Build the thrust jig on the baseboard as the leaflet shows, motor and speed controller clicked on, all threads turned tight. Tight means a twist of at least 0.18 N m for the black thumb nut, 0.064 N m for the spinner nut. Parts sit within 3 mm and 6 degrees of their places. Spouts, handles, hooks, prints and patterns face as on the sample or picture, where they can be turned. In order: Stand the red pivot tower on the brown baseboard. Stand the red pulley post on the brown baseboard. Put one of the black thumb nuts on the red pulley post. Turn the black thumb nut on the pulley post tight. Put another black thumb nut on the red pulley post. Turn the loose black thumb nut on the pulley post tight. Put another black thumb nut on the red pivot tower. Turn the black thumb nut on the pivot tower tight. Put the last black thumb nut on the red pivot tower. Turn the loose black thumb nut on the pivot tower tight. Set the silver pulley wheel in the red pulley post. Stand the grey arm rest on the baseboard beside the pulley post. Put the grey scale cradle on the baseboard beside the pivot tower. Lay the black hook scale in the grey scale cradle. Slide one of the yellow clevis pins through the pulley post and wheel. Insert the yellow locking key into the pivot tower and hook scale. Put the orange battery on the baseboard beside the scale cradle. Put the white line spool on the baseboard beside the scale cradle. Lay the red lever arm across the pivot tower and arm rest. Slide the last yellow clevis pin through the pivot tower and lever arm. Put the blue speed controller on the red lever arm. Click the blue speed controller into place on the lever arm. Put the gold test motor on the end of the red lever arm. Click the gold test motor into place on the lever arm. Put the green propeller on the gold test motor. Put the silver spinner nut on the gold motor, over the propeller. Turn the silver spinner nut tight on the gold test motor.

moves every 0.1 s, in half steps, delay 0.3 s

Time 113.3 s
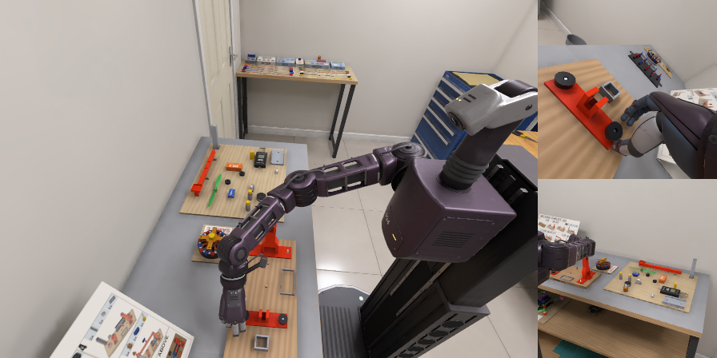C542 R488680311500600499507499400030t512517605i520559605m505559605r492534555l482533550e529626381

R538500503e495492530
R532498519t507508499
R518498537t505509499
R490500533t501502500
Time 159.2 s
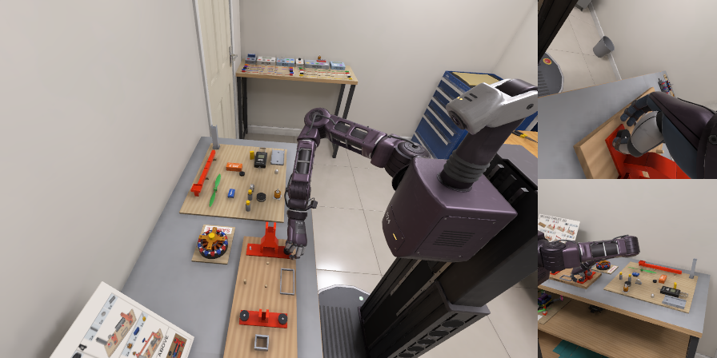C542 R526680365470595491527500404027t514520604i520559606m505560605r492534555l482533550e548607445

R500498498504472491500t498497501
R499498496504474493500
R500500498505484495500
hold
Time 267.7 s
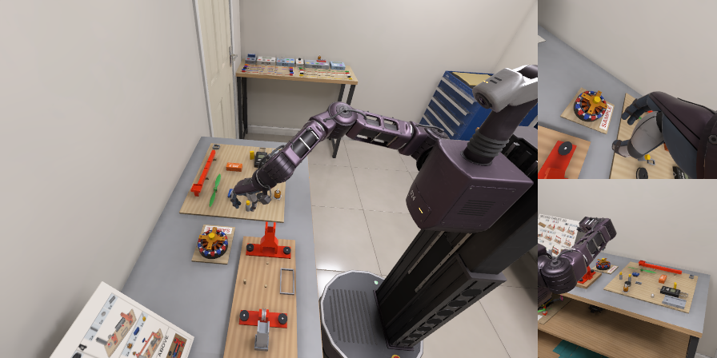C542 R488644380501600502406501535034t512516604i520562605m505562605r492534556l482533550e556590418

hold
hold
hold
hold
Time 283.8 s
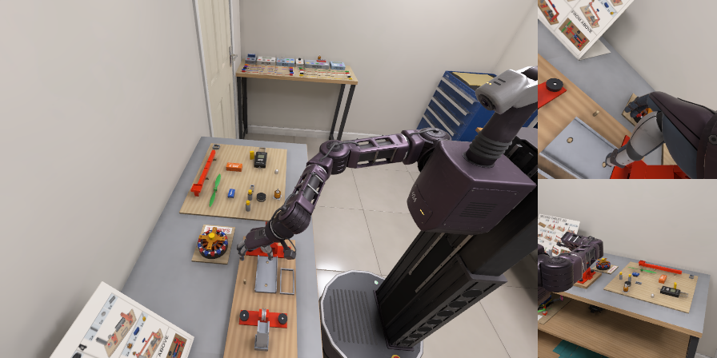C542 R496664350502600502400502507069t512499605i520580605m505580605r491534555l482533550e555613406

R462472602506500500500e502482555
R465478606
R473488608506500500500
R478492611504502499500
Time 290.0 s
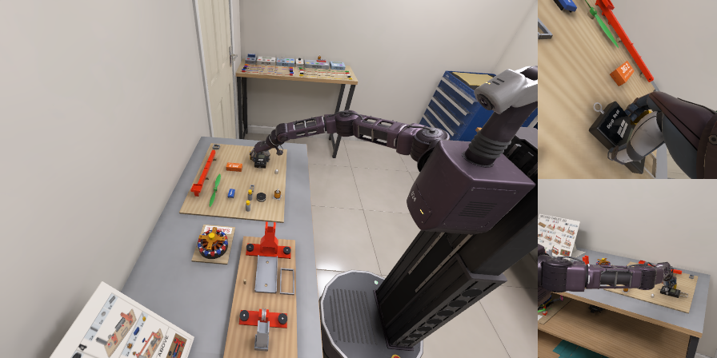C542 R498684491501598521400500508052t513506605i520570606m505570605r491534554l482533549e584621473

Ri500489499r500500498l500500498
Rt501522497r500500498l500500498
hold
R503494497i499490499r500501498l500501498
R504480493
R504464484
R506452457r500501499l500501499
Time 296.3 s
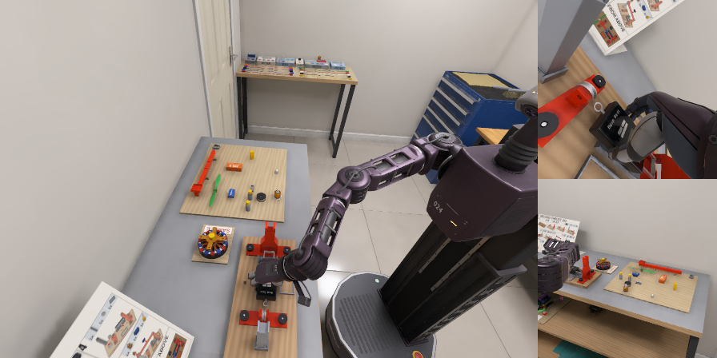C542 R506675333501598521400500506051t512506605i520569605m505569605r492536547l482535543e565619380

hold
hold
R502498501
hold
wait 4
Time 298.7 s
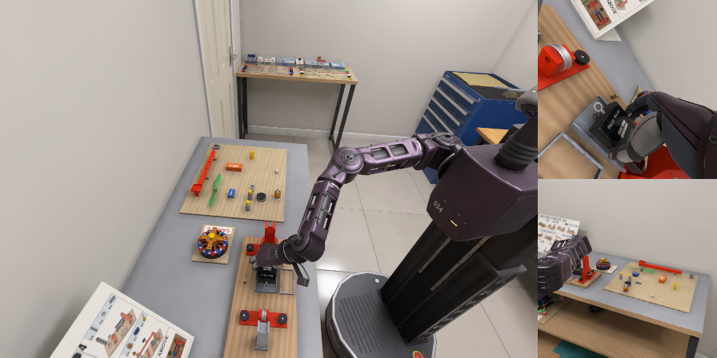C542 R506676346500597524400499505051t512506605i520569605m505569605r492536547l482535543e561611392

R502510500
hold
hold
hold
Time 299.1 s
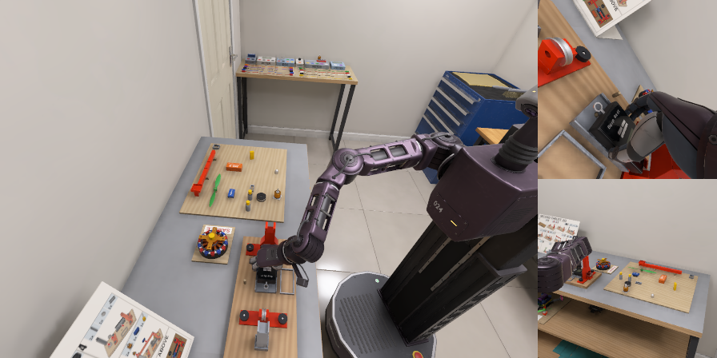C542 R506678347500597524400499505051t512506605i520569605m505569605r492536547l482535543e561612392

Rt501517499i500492500m500492499
Rt500506500i500497500m500497500
Rt500499500i500501500m500501500
Rt500497500i500503500m500503500
Rt500495500i500505500m500505500
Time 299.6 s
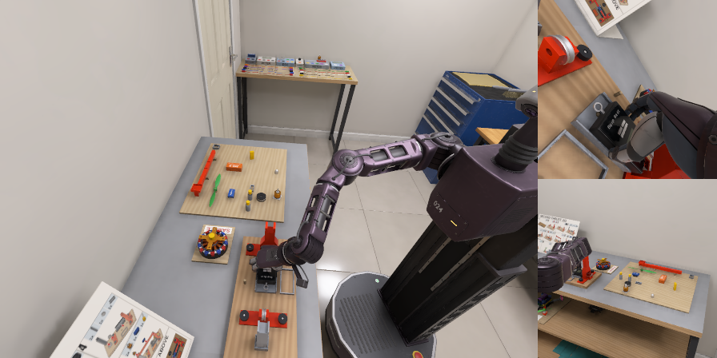C542 R506679347500597524400499505051t512506605i520569605m505569605r492536547l482535543e561613392

Rt500495500i500507500m500507500r500500501l500500502
Rt500499500i500505500m500505500r500498505l500499503
Rr500499504l501498505
Rl500499503
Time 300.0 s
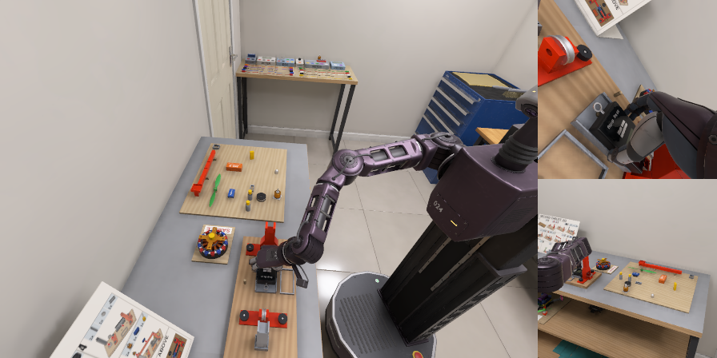C542 R506679347500597524400499505058t512502605i520572605m505573606r492536547l482535543e561613392

Rr500500502l500500503
R504500499l500500501
Rr500500502l500500501
Rr500500502l500500501
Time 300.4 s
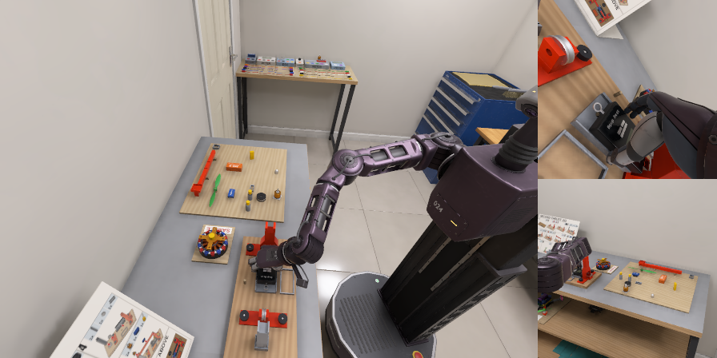C542 R506679347500597524400499505064t512501605i520577606m505577606r492535551l482533547e561613392

hold
R498490500
R494472501r500499501l501499501
R477460514498496500500
R450456531494492500500
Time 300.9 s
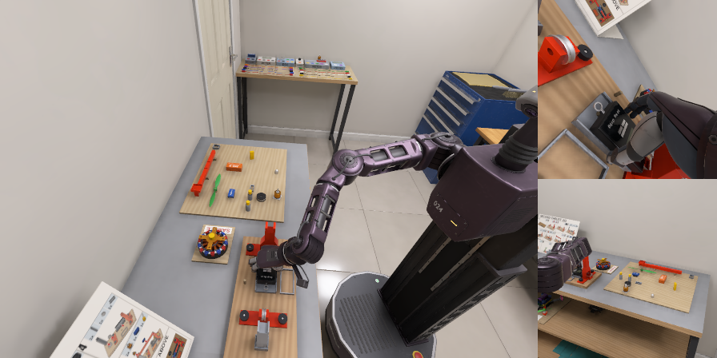C542 R506679347500597524400499505064t512501605i520577606m505577606r492534554l482533549e561613392

R429458553489488499500
R421458569487484499500
R431462585485478500500e495484578
R449468600483474498500e501484601
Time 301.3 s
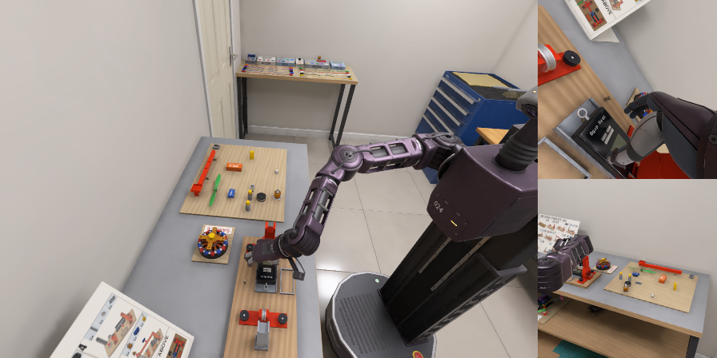C542 R501673349500597522400499503064t512501605i520577606m505577606r492534555l482532550e560610395

R476486609481472499500e505494620
R505510612481472499500
R526530611485474498500
R537542604489480499500
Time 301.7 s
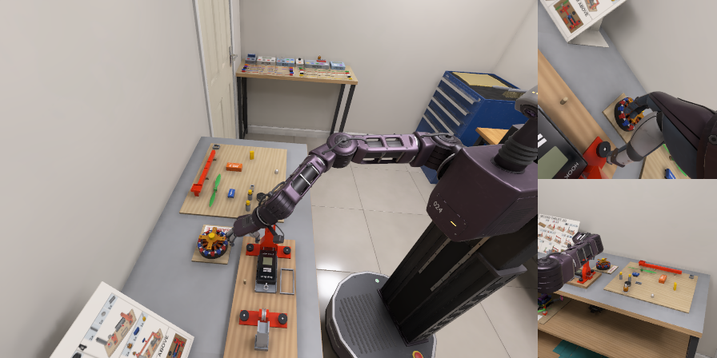C542 R487666365499599513401500489064t512501605i520577606m505577606r492533555l482532550e559607409

R533540591491486498500
R522532573
R508516549498496499500
hold
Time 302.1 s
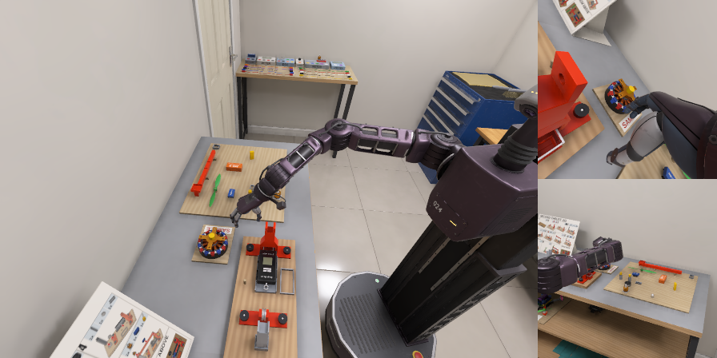C542 R490670387499600502404499472064t512501605i520577606m505577606r492533555l482532550e564610434

R501500504
hold
hold
Ri499501500m500499500
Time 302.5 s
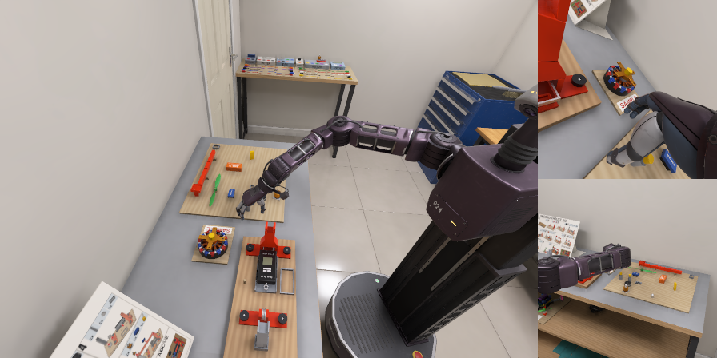C542 R492674398499600499405499468064t512501605i520577606m505577606r492533555l482532550e568613443

Rt500498500i498504500m499489498
Rt500493500i495508500m499470485
Rt500490499i494509499m500465469
Rt501491498i495507498m501473461
Rt500495499
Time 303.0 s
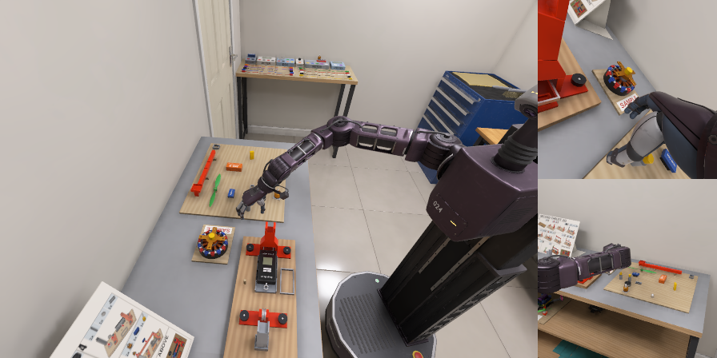C542 R492675398500600499405499468063t512501605i519579606m505574605r492533555l482532550e568613442

hold
Rt500499500
hold
hold
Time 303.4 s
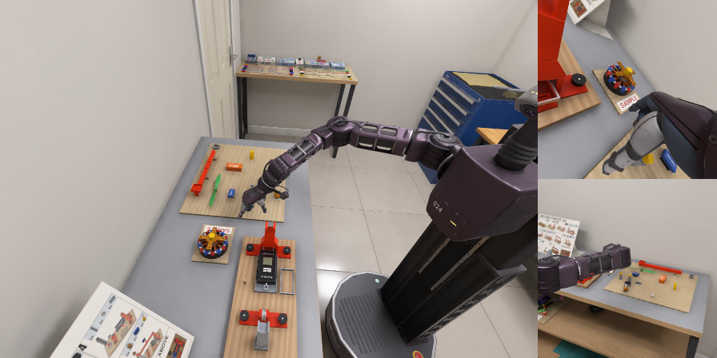C542 R492675398500600499405499468060t513490603i513588604m505537566r492533555l482532550e568613442

hold
R497486519498496500500t500512501i500488501
R490474542496492499500
R483470570491486498500t500513500i500488500
R481478581488482495500t500511500i500490500
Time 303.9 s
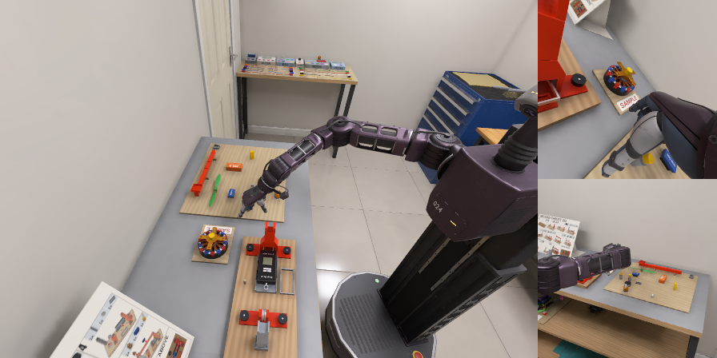C542 R492674398500600499405499468060t513490603i513587604m505536563r492533555l482532550e568613442

R484494568491486496500t500513500i500488500
R491506539496490499500t500514500i500488500
R500508515t500503500i500499500
Rt500508499i500493499m500500498r500500499l500501499
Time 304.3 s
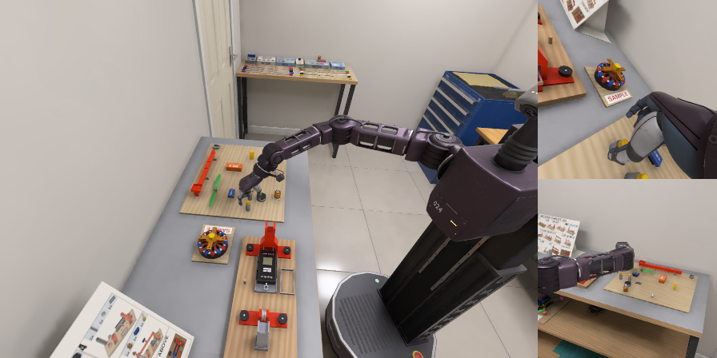C542 R489670411503600493408499460035t513506604i513571606m505536563r492533555l482532550e570613446

Rt500502500i500496500m500500499r500500501l500501500
Rt500503500r500500501
Rt500503500i500497500
Rt501512498i501488497m500500499r500500498l500500499
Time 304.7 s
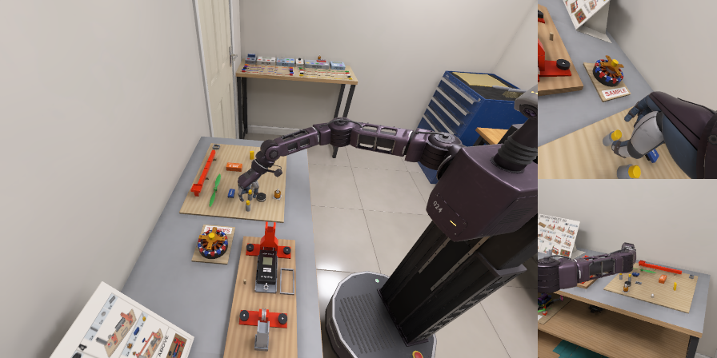C542 R488671415503600492410499457020t513517604i513562605m505536562r492533555l482533550e570615446

Rt500501500i499500500m500500501r500501500l500499500
hold
Ri499507501r500500501
hold
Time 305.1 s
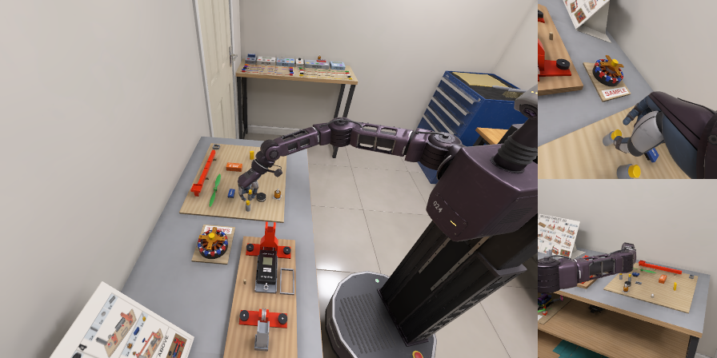C542 R488671415503600492410499457008t513524604i514553604m505536561r492533555l482533549e570615446

Ri500501500
R501506498500500498500
R500518500
R500526500
R500528500
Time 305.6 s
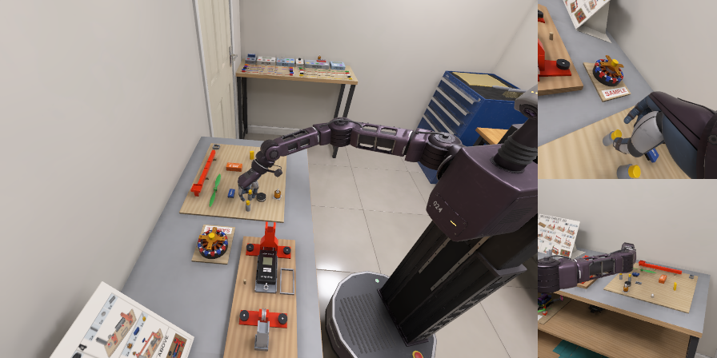C542 R488671415503600492410499457016t513519604i513560605m505536563r492534556l482532550e570615446

R502522500e494508491
hold
R502502500500500500500
hold
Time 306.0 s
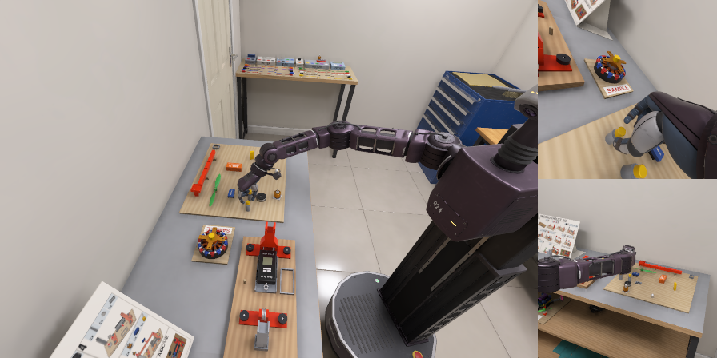C542 R487676415504600492410500457016t513519604i513560605m505536563r492534556l482532550e570618444

hold
Rt500505500i500495500
hold
Ri500495500
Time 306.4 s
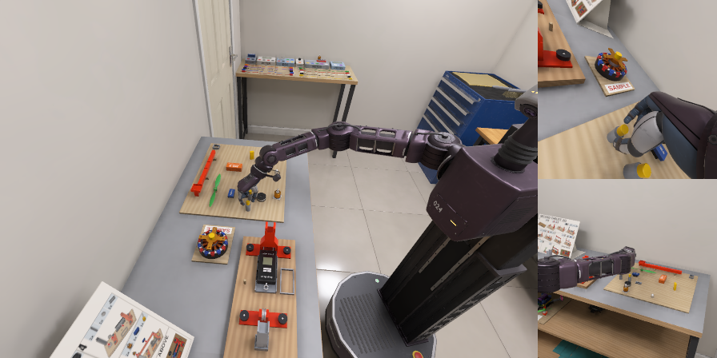C542 R487678415504600492410500457016t513519604i513560605m505536563r492534556l482532550e569618444

Rt500504500i500495500
Ri501495500
Rt500503500i501495500
Rt500504500i501494500
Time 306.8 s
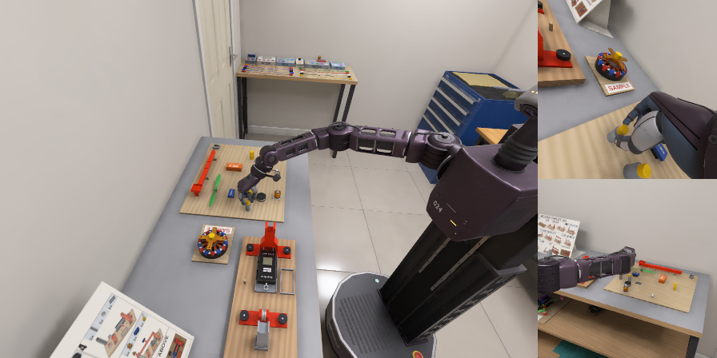C542 R487678415504600492410500457009t513524604i513555605m505536563r492534556l482532550e569618444

Rt500502499i500497499
Rt501506498i501493497m500500498r500500498l500501499
Rt501511496i502489495m500500497l501500498
Ri502489496r500500497l501500498
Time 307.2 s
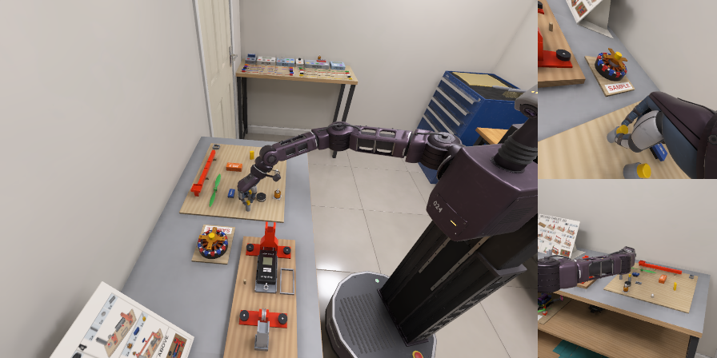C542 R487677415504600492410500457005t513526605i513551606m505536563r492534556l482532550e569618444

Rt501511497m500500497l501500498
Rm500500497r500500498l500500498
Rt501507498i501493498r500500498l500500498
Rt500504499i500496499m500500497r500500498l500500498
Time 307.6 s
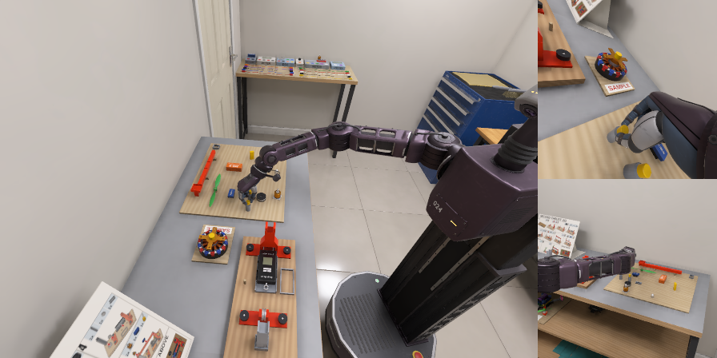C542 R487678415504600492410500457003t513527604i514550605m505536560r492534553l483533548e569618444

Rr500500498
R503486497r499501499l500501499
R503466497t501504499
R503452497
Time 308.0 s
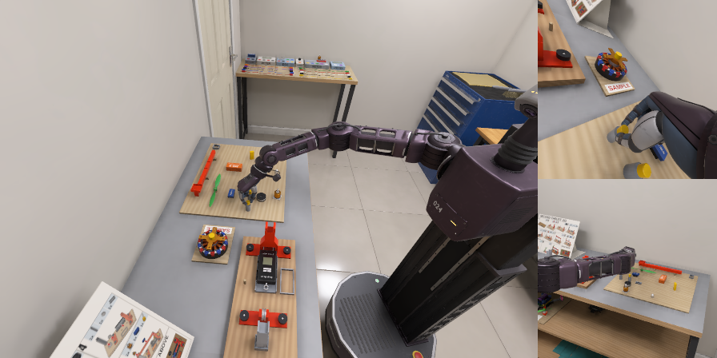C542 R487678415504600492410500457004t513527604i514551605m505537556r492533551l482533546e569618444

R507450496502498500500
R518460489508492500500
R534474479517482502500
R548486469523474502500
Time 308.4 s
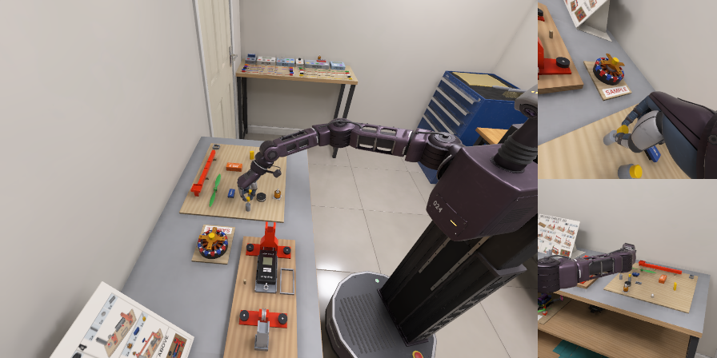C542 R488671415504600492410500457004t513527604i513551605m506537555r491534550l482534545e570616445

R555492465526470504500t500505499i501493498
R558494461526470506500t500507498m500501500r500501499e514474521
R558494459525470508500t500508498i501491497m500501499l500501499e510476516
R557494457525468510500t501510497i501491497m500501498r500501498e510480514
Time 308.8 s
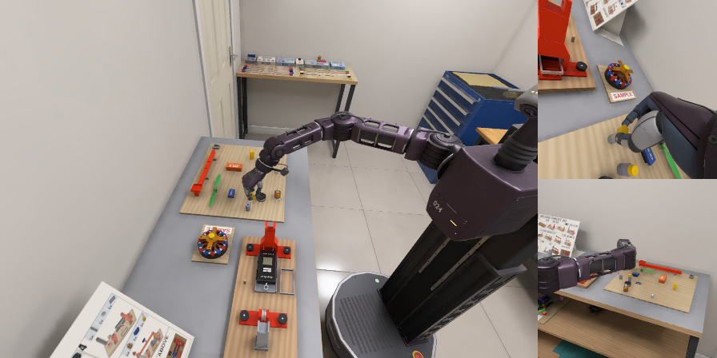C542 R494667411503600504416505446004t513527604i513551605m506537555r491534550l482534545e571611449

R555494455523466511500t501511497i501490497l500501498e506484507
R552494454524466513500i502489496r500501498
R550494452522468515500t501511497i502488496m500500499
R549496450520468515500
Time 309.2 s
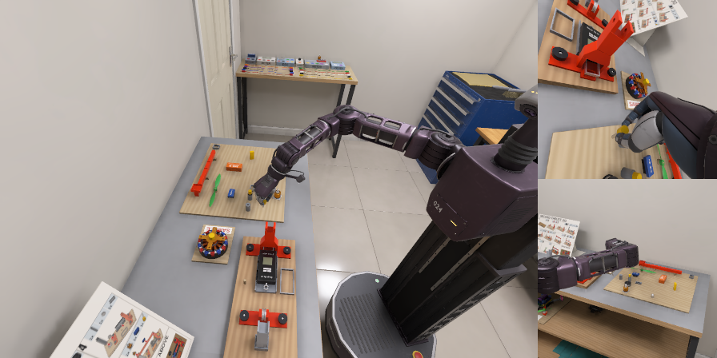C542 R505666404494597521429511431004t513527604i513550605m506538554r491535549l482535544e573606452

R548498447521468517500
R546498445519468518500t501508498i501492498
R544498444517468518500t501505499i501496499m500500501l500500501
R541500442517468520500m500500502r500500501
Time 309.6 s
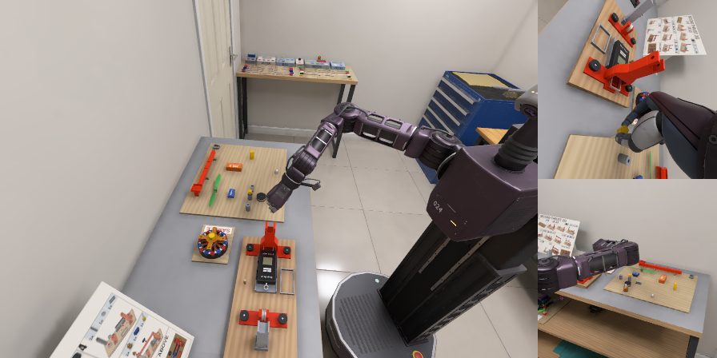C542 R514665395478592532444515418004t513527604i513549605m506538553r492536547l482535543e574604453

R540502438516468523500i501495498m500499502r500499502l501499502
R537502435516468523500m500499502
R532504432514470523500e476506463
R529506429513470526500e474506455
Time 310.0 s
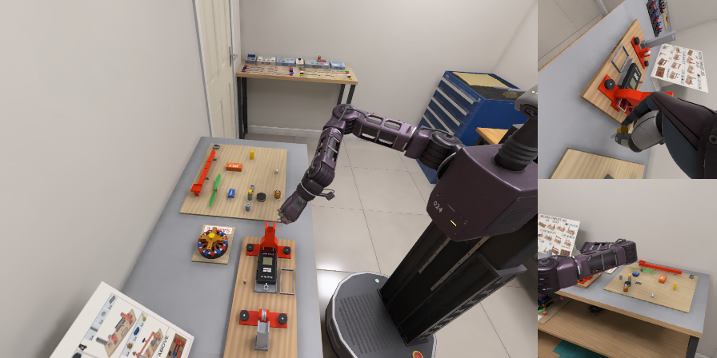C542 R521665384458583537461520410005t513527604i514550606m506538554r492536548l481535544e572604450

R527508425511470526500
R525508419511470528500
R520512415512472530500
R514514410510474531500
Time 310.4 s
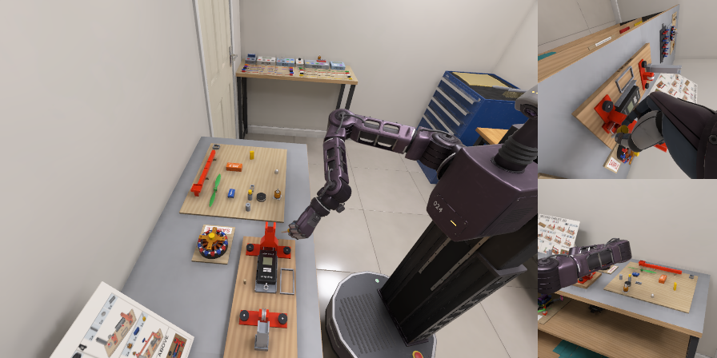C542 R526665371438571533476523406004t513527604i514550605m506537556r492535549l482534545e567606442

R511518404508474533500
R507520397508476533500i500494498e483534407
R504522392509478535500t501507498i501493498e488536396
R498524387509480537500t501508498i501492498m500501499l500500499e496540394
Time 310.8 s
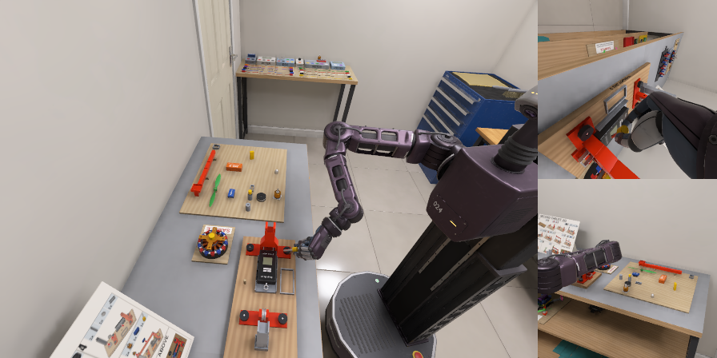C542 R529667354420555524489526404004t513527605i514550605m506537556r492535549l482534545e562611429

R494528386507482537500t501510497i502491497m500501498r500501499l500501499e506548391
R488530387507486537500t501511497i502489497r500501498e515548389
R485530390507490535500t501512496i502488496l500501499
R480526410505494530500m500500499e530554414
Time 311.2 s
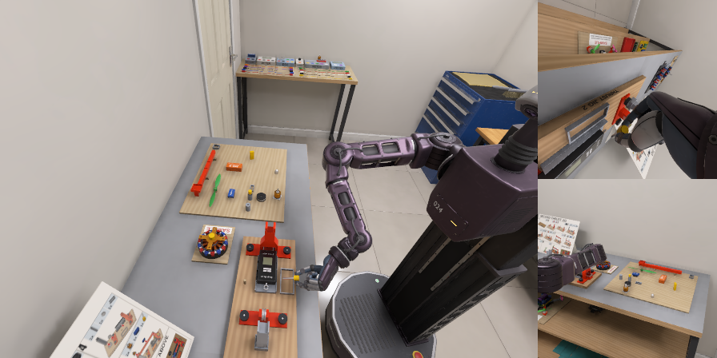C542 R529671332406532514496531405004t513527604i513550605m506537555r492535549l482534544e560618410

R470516448502496518500e522542457
R468506481502498508500
hold
R494500501t501509497i501490496
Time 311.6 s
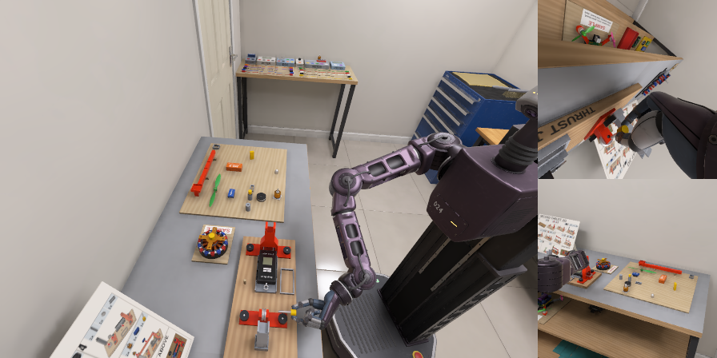C542 R525676312401511509495534406003t513528604i514550606m506538553r492536548l482535543e564628389

Rt500505499i500494498
Rt500504499i500495499m500500501r500500501l500499501
Rm500500502
Rr500499502
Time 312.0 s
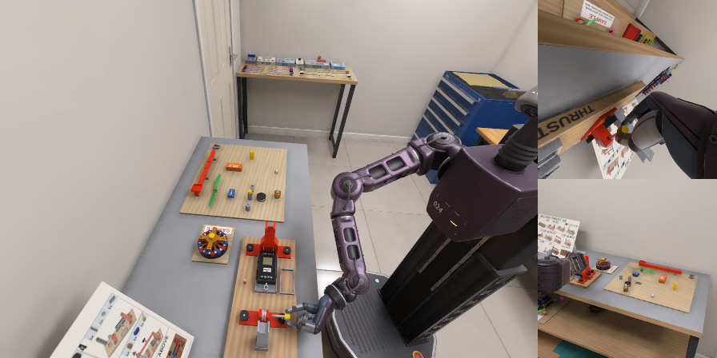C542 R521676311401509508495534406004t513527604i514550605m506538553r492536547l482535543e566631387

Ri501495498m500499502l501500501
hold
hold
hold
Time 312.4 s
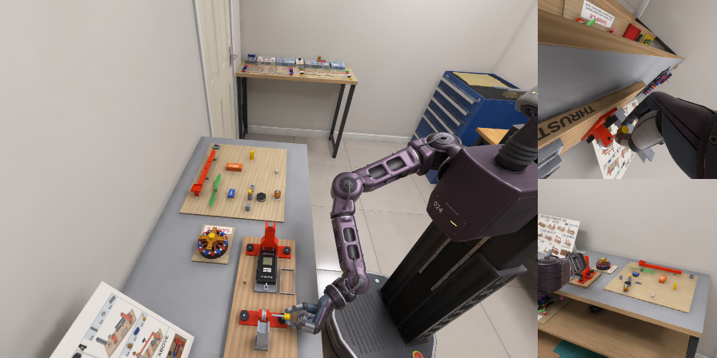C542 R521677312401509508495534406005t513527604i513550606m506538555r492535549l482534544e566631388

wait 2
R500500500500500502500
R499502502
R499504502499500504500
R497504503
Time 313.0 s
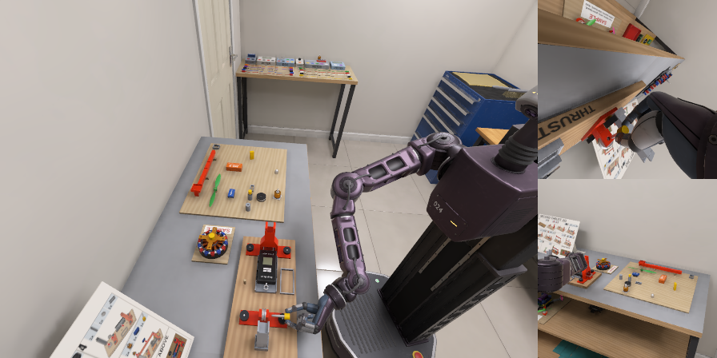C542 R521676312401509508495534406004t513527604i513550605m506537556r492535550l482535545e565631388

R496502501
R496500501
R496500501
R496500501
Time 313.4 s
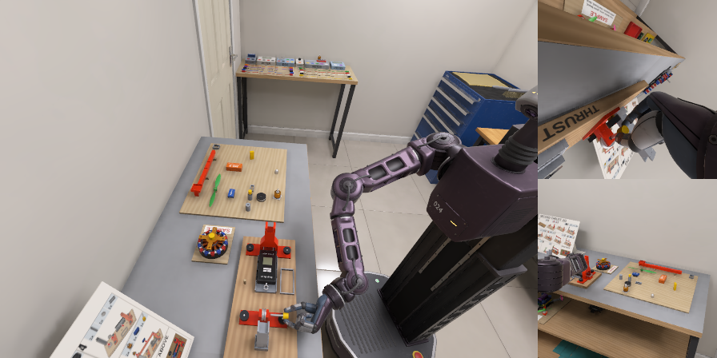C542 R520677312401507509494534406004t513527604i513550605m506537556r492535550l482535545e566632388

R496498499
R496498499
hold
hold
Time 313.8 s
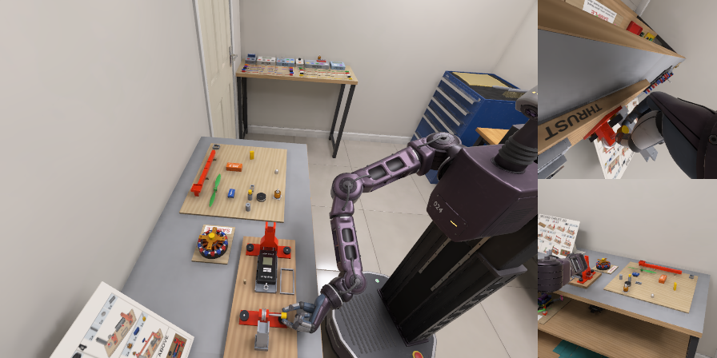C542 R519677312401507508494534406004t513527604i513550605m506537556r492535550l482535545e566632388

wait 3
R498500500
R496500499
R492498500
R494498500
R496498501
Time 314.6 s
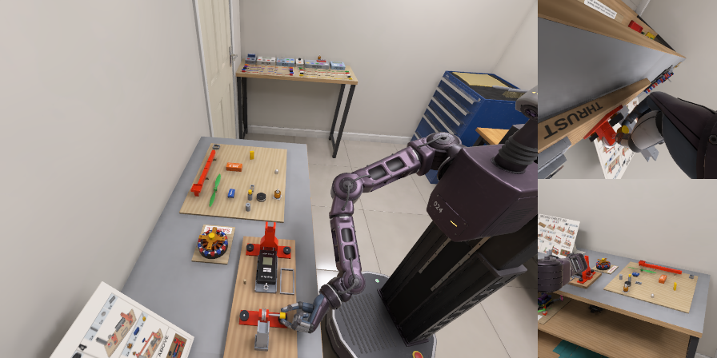C542 R518677312401507508494534406004t513527604i513550605m506537556r492535550l482535545e566632388

hold
hold
hold
hold
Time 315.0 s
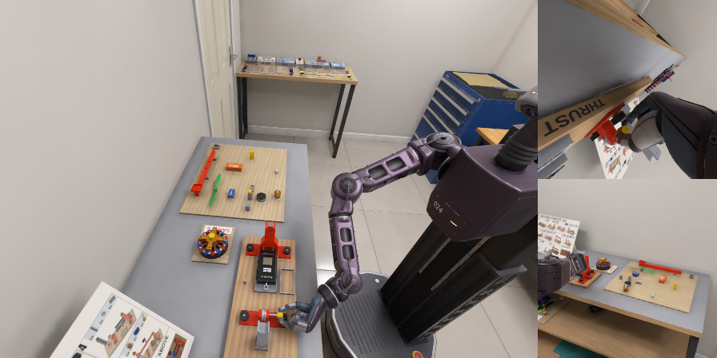C542 R517677313401507508494534406004t513527604i513550605m506537556r492535550l482535545e566632388

R496498499
R489498499
R485498500
R486500501
R488500501
R488500501
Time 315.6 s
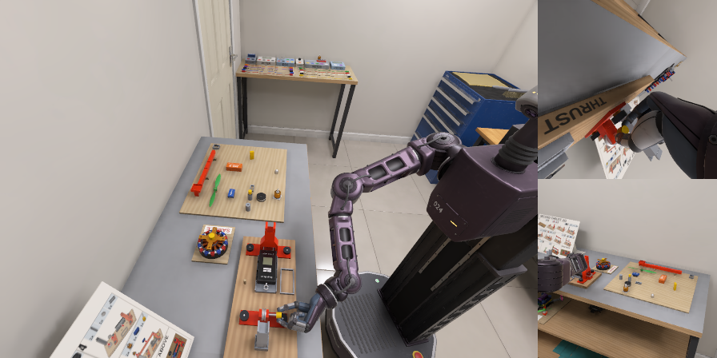C542 R515677313401507508494534406004t513527604i513550605m506537556r492535550l482535545e566632388

R487498499
R487498499
hold
R498500500t501506499
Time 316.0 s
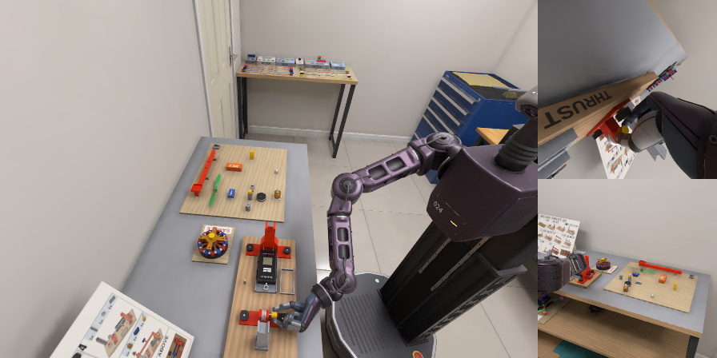C542 R512677313401507509494534406004t513527604i513550605m506537556r492535550l482535545e566632388

hold
hold
hold
Rt501504499i500496499
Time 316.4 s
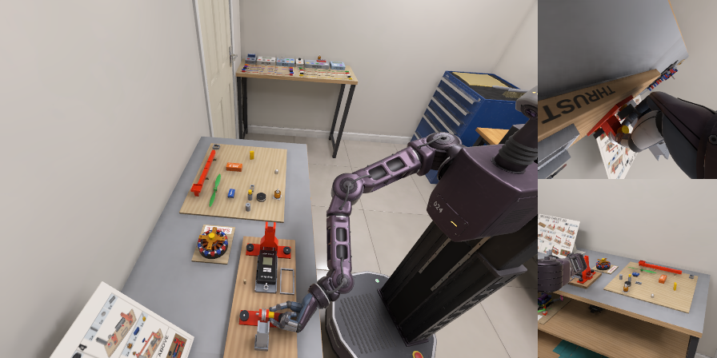C542 R511677313401507508494534406004t513527605i513550605m506537556r492535550l482535545e566632387

Rt500501500i500499500
Rt500499500i500501500
Rt500497500i500503500
Rt500495500i500505500
Rt500493500i500507500m500500502r500500502l500500501
Rt500495500m500501503
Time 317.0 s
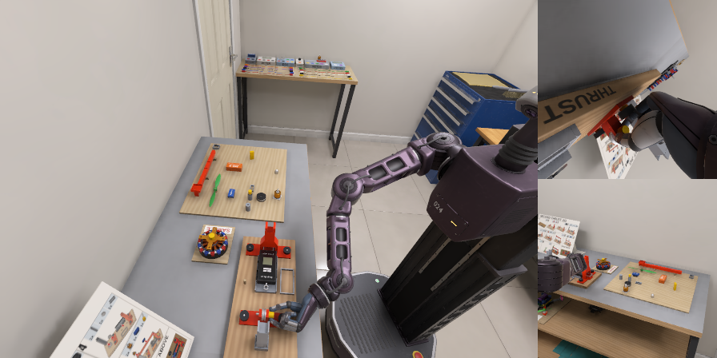C542 R511677313401507508494534406005t513526605i513551606m506537556r492535550l482535545e566632387

Rm500501503l501498503
Rm499500504r500500502l501498503
hold
Rm500499503r500500502
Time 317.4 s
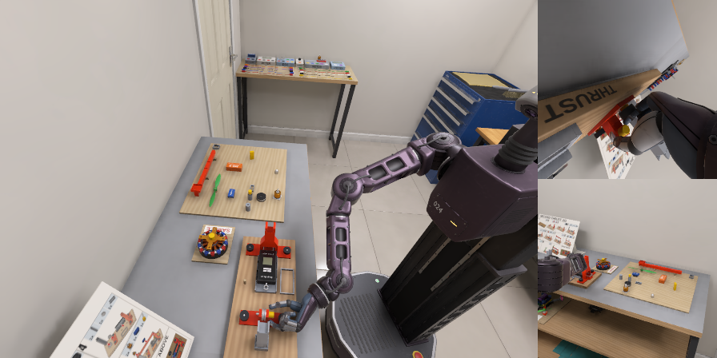C542 R510678313401507509494534406015t513520605i513558606m506537558r492535551l482534546e566632387

Ri499500500l500500501
Rm500500501r500500502l500500501
Rt500501500l500500501
Rr500499501
hold
